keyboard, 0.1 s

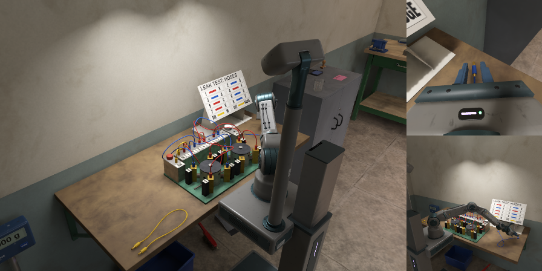R 420 1040 1959, 8 54 84, 100 -1 -9, 29. Base. Camera 1094, 1 52 86, 100 -1 0

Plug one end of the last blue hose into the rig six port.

> f8 w2
